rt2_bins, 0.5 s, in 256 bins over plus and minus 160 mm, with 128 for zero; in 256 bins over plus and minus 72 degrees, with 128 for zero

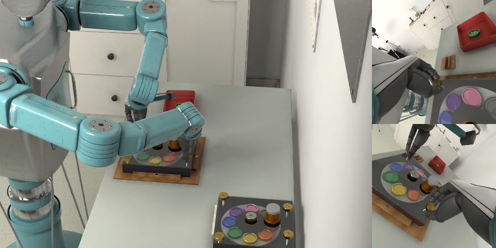R 520 -50 60, -1 0 -100, 1 100 0, 22, tips 15 29 124, 24 66 125, 7 66 125. L 351 77 59, 1 0 -100, 59 -81 1, 16, tips 15 -31 124, 24 -62 125, 6 -63 125. Base. Camera 690 -1465 1150, -10 82 -57, 99 12 -1

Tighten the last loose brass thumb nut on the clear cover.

0 128 128 128 128 128 77 251 129 136 125 127 126 127 127 125 126 128 128 129 128 128 180 190 128 136 130 128 123 129 128 123 129 128 128 128
